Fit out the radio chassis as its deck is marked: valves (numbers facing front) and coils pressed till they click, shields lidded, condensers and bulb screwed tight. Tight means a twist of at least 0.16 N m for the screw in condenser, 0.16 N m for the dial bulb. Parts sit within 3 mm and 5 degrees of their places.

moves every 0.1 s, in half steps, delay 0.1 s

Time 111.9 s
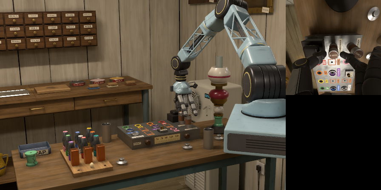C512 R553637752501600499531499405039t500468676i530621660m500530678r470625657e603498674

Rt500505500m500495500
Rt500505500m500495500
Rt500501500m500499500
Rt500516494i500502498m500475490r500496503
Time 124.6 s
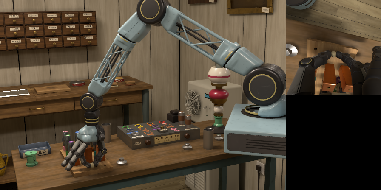C512 R443659625496600496416494446009t500484674i530617663m500516677r470614666e515497614

Rt500538476i500492506r500496503
R500492500i500492505r500499501
R500484500i500492505
R500476500i500492505
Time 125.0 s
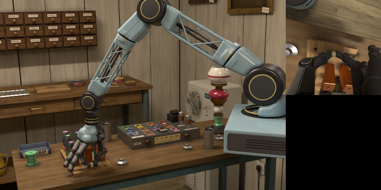C512 R443658625496600496416494446009t500484674i530607670m500516677r470608670e515497614

R500474500i500492505
R500480500i500492504
hold
hold
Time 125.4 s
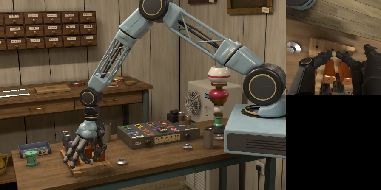C512 R443654625496600496416494446009t500484674i530597675m500516677r470608670e517494613

Ri500497501r500499500
hold
Ri500516491r500514489
Ri500525485r500519485
Ri500524484
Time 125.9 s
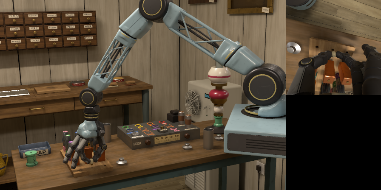C512 R443654625496600496416494446009t500484674i530604672m500516677r470614666e517494613

Ri500517487
hold
hold
Rr500501499
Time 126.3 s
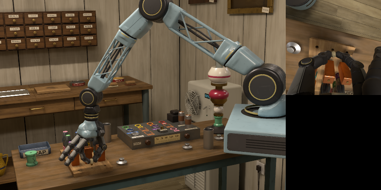C512 R443654625496600496416494446009t500484674i530626656m500516677r470626656e517494613

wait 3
R510492505500498500500e506490498
R523480515500492500500
R542460527500484500500
R561450540500478500500
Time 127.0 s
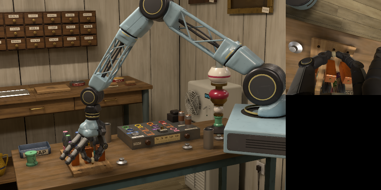C512 R446652626496600496418494443009t500484674i530626656m500516677r470626655e520490615

R576454553500472500500
R586466562500468500500
R591478570500464500500
R593482576498462498500
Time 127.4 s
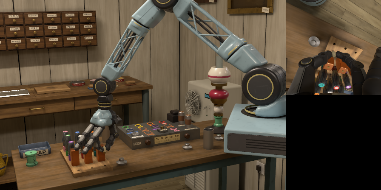C512 R461644638496600496432494427009t500484674i530626656m500516677r470626655e535482625

R593484578498460498500
R592484582500460498500
R588484584500460500500
R584486587500462500500
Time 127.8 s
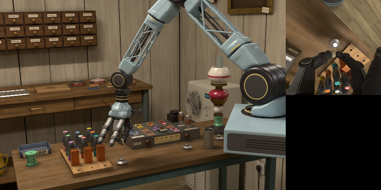C512 R480640654498600494455494411009t500484674i530626656m500516677r470626655e551478637

R582486591500462498500
R578486593500462498500
R576484593500460500500
R573484597500460500500
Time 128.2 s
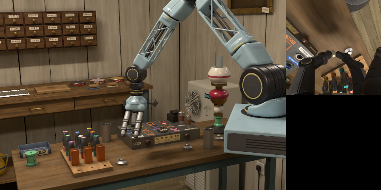C512 R496637672499600493481493402009t500484674i530626656m500516677r470626655e566478648

R571484600500460498500
R567486600500462498500
R563486604500462500500
R559484604500462500500
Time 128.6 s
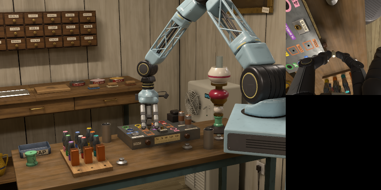C512 R510634692501600493509493401009t500484674i530626656m500516677r470626655e580481657

R555486603500464500500
R549492599500466498500
R539514582500472498500
R528534560502478500500
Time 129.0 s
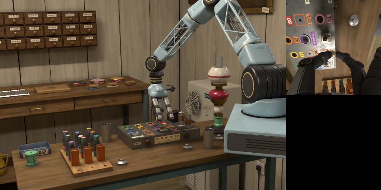C512 R521632713503600492534492406009t500484674i530626656m500516677r470626655e590488666

R514540533502488500500
R507528516
R500514504
R500508498
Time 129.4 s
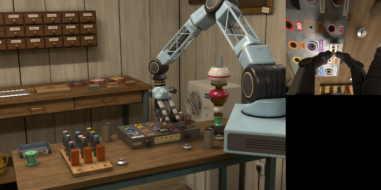C512 R524638720504600493541492409009t500484674i530626656m500516677r470626655e590493670

hold
hold
hold
R500500500
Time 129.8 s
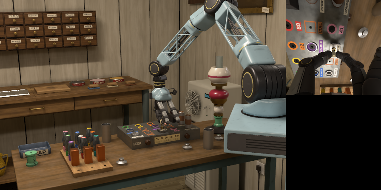C512 R524639719504600493541492409009t500484674i530626656m500516677r470626655e590493670

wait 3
R500504498
R502508496
R502508496
R500506500
R500510500
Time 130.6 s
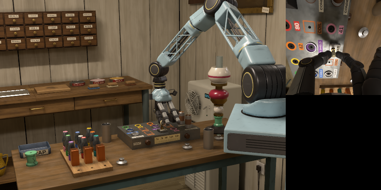C512 R524640719504600493541492409009t500484674i530626656m500516677r470626655e590494670

R500514500
hold
R500510500500498498500
hold
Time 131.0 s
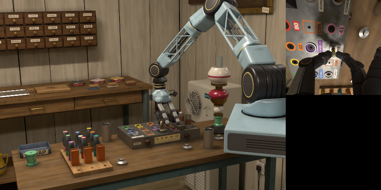C512 R524641719504600493541492409009t500484674i530626656m500516677r470626655e589495670

hold
hold
R500502500
R500498500
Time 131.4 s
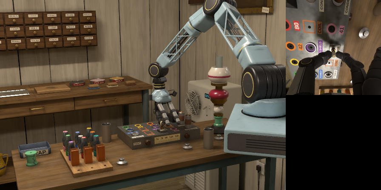C512 R524641719504600493542492409009t500484674i530626656m500516677r470626655e589495670

R500494500
hold
R500494500
hold
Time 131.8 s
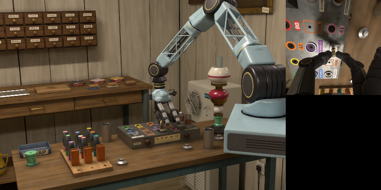C512 R524640719505600493542492409009t500484674i530626656m500516677r470626655e589494670

hold
hold
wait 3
R502502498
hold
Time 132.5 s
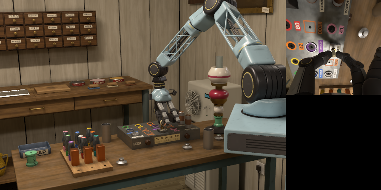C512 R524640719505600493542492410009t500484674i530626656m500516677r470626655e589494670

R502502500
R502502500
R502508500
R500512500
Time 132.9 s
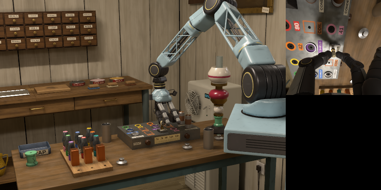C512 R524641719505600493542492410009t500484674i530626656m500516677r470626655e589494670

hold
R500504502
hold
hold
R500500502502524500500
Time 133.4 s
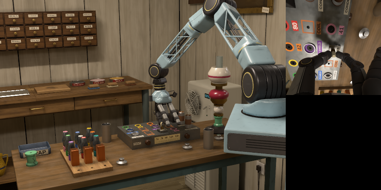C512 R524642719505600493542491410009t500484674i530626656m500516677r470626655e589495671

R500500502502550500500
R502502500502580500500
R502502500502602500500
R502502500502614500500
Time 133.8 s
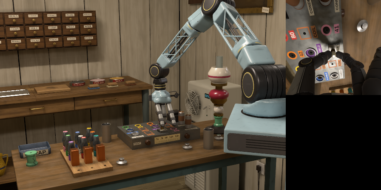C512 R524642719502600492503492400009t500484674i530626656m500516677r470626655e585493668

R502502500502616500500
R502502500502616500500
R502502500502616500500
R502502498502616500500
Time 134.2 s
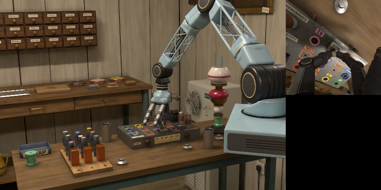C512 R524643718496600493430492429009t500484674i530626656m500516677r470626655e579488663

R500502498502616500500
R500502498500614498500
R500502498500612498500
R500502498500610498500
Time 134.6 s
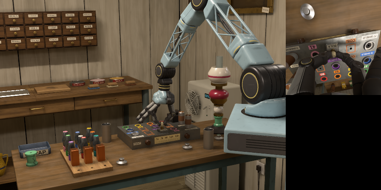C512 R524643718493600497400493502009t500484674i530626656m500516677r470626655e570485656

R500502498502608498500
R498502498500608498500e425498453
R498502498500608498500
R498502498500594498500
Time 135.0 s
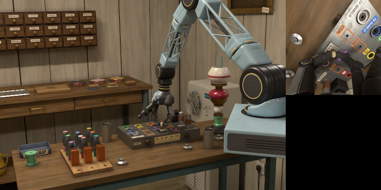C512 R524643718493600503430493571009t500484674i530626656m500516677r470626655e556484648

R500502498500574498500
R500502500500546498500
hold
hold
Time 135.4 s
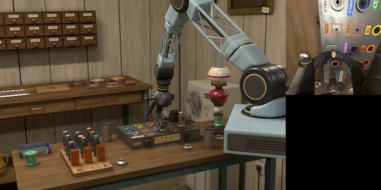C512 R524643718496600506469493595009t500484674i530626656m500516677r470626655e549485643

R500502500500522500500
R500502500500548500500
R498502500498572498500
R498502500498588498500
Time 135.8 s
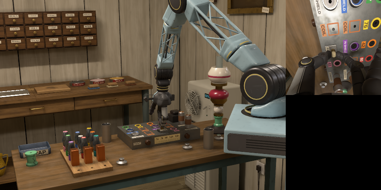C512 R524643718498600507490493599009t500484674i530626656m500516677r470626655e544486640

R498502500500598500500
R498502500500600500500
R498502500500600500500
R498502502500600498500
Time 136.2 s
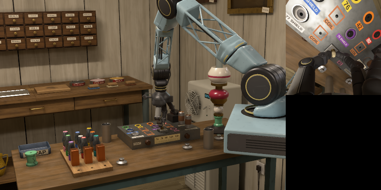C512 R523643718503600506555493583009t500484674i530626656m500516677r470626655e531492633

R498502502500600498500
R500502502500600500500
R500502502500600500500
R500502502500598500500
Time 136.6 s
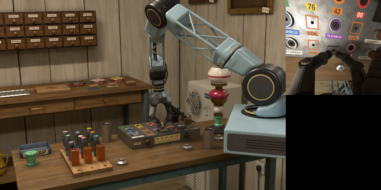C512 R523643719507600503596492527009t500484674i530626656m500516677r470626655e520500628

R500504502500598500500
R500504502500600500500
R502504502500600500500
R502504500500600500500
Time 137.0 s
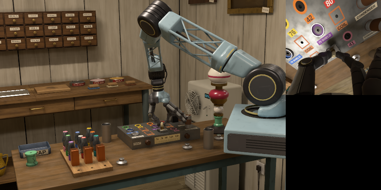C512 R523643719508600498591491459009t500484674i530626656m500516677r470626655e514509626

R502504500502598500500
R502504500502598500500e480534495
R502504500500584500500
R500504500500566502500
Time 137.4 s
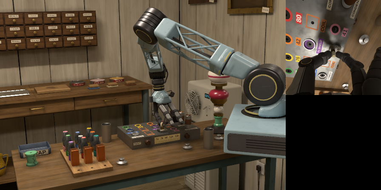C512 R523643719506600494543492410009t500484674i530626656m500516677r470626655e510515625

R500504500500538502500
R500504500500516500500
hold
hold
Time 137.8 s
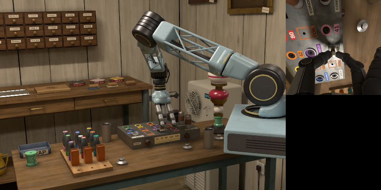C512 R524643719504600492521491403009t500484674i530626656m500516677r470626655e510516625

R500502500t500531482m500451467
R500500500t500513495m500478491
Rt500499500m500499500
R500500500m500500501
Rm500500499
Rt500500499m500500499
Rt500498499m500501499
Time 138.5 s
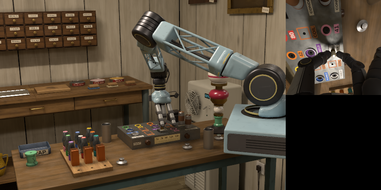C512 R524643719504600492521491403014t500481674i530626656m500519678r470626655e510516625

Rt500493500m500506500
Rt500491501i500499501m500507500r500499501
Rm500505500
Rt500496501
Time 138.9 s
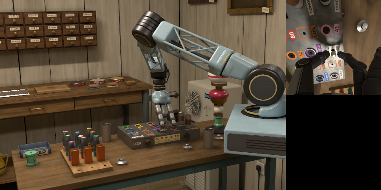C512 R524643719504600492521492403027t500474675i530626656m500525678r470626656e510516625

R500498498504488502500t500499501r500499501
R500498496511466507500
R502496494513442509500e513460487
R502498496506422506500
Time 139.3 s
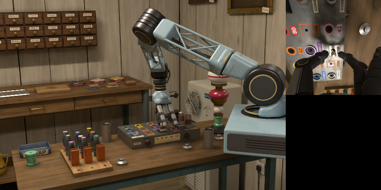C512 R524642719501600498542498409029t500473676i530625657m500525678r470625657e511511623

R500500500502412502500
R500500502500408500500e550448531
R502498502500406500500
R500496502500404502500
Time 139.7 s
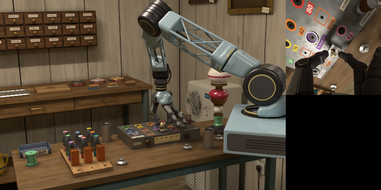C512 R524642719501600499588499452029t500473676i530625657m500525678r470625657e519502628

R498500500498402500500
R500500500500400500500
R502500500500400500500
R500498500500400500500
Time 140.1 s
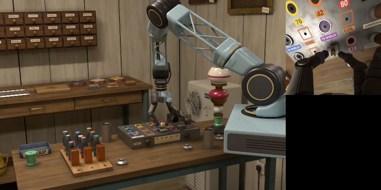C512 R524642719501600500598499521029t500473676i530625657m500525678r470625657e527496633

R498498500498400500500
R500500500498398500500
R502500500498396502500
R500500500500396502500
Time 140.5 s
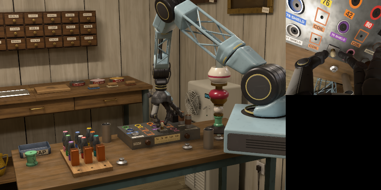C512 R524643719501600499560500580029t500473676i530625657m500525678r470625657e536491638

R500498500500396502500
R500500500500394500500
R500498500498392500500
R498500500498392500500
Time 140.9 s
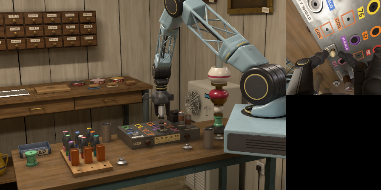C512 R524642719501600499488501599029t500473676i530625657m500525678r470625657e546488644

R500500500500392500500
R500500500500392500500e542492523
R500498498500390500500
R500500498498388500500
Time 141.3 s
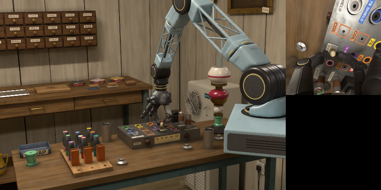C512 R524642719501600500422501563029t500473676i530625657m500525678r470625657e555486649

R500500500498386500500
R502500500498386500500
R500500498500386502500
R500500498500386502500
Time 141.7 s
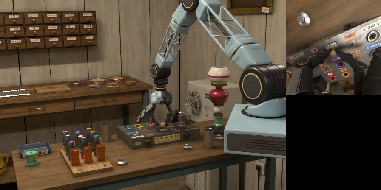C512 R524643718501600499401501487029t500473676i530625657m500525678r470625657e565486655

R500500500500388500500
R500500500500390500500
R500500498498390500500
R502500500498392500500
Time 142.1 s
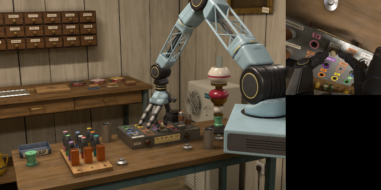C512 R524643718501600499440500420029t500473676i530625657m500525678r470625657e576487661

R502500500500392500500
R502500500500392500500
R502500498500394500500
R502500500500412500500
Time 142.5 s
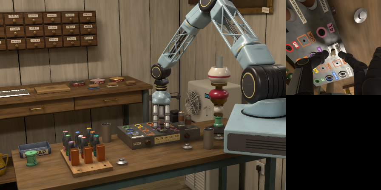C512 R524642718501600500512499401029t500473676i530625657m500525678r470625657e586490666

R500500500500434500500
R500500500500464500500
hold
hold
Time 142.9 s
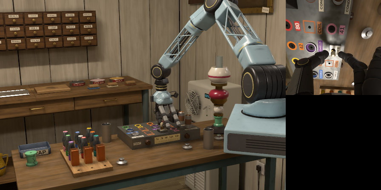C512 R524643718501600500542499409029t500473676i530625657m500525678r470625657e590492668

hold
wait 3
Rt500503500m500498500
Rt500504500m500496500
R498498500t500504500
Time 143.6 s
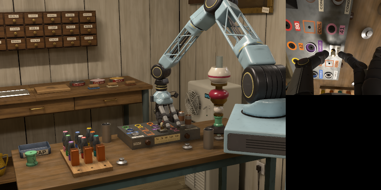C512 R524643718501600500541499409026t500475676i530625657m500524678r470625657e590492668

Rt500504500m500496500
Rt500504500m500496500
Rt500504500m500496500
Rt500504500m500496500
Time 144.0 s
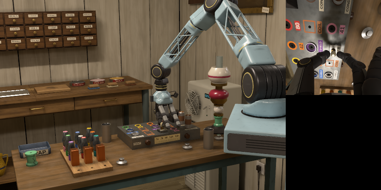C512 R524642718501600500541499409016t500479676i530625657m500519678r470625657e589491668

Rt500504500m500496500
Rt500501500m500499500
Rt500515493i500498502m500476489r500496503
Rt500531484i500494505m500455472r500493506
Rt500541474i500491508m500443456r500493506
Ri500492507m500445457r500492506
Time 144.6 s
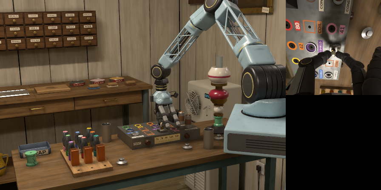C512 R524643718501600500541499409010t500482675i530621660m500516677r470620661e589492668

Rt500540475i500492506m500444457r500492506
Ri500492506r500492506
Ri500494504r500492505
Rr500492505
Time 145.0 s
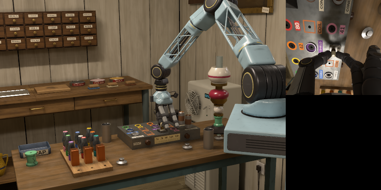C512 R524643718501600499541499409009t500483675i530609669m500516677r470611667e589492668

Rr500492505
Ri500502499r500492505
Rr500492504
hold
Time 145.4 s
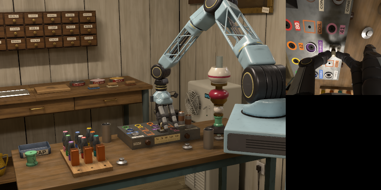C512 R524643718501600499541499409009t500483675i530605672m500516677r470602673e589492668

hold
Rr500497501
hold
R502496498
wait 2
Ri500510492r500516492
